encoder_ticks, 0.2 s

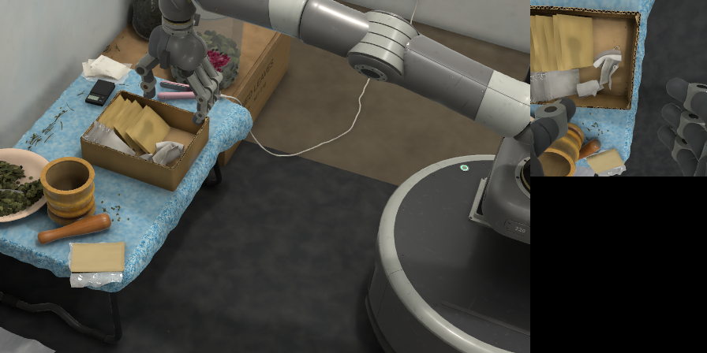R joints 74 66 -39 37 4 101 141, 113 -748 199, 0 -2 -100, -2 100 -2, 97, tips 0 -60 177, 30 60 179, 0 60 179, -30 60 179. Torso joints 238. Camera 1364 -131 1372, -67 -22 -71, -38 92 7
2893,2795,1610,2475,2093,3193,3653,97,0,-60,177,30,60,179,0,60,179,-30,60,179,238

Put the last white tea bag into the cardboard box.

2883,2782,1605,2493,2075,3218,3639,144,0,-90,176,30,86,178,0,86,178,-30,85,179,238
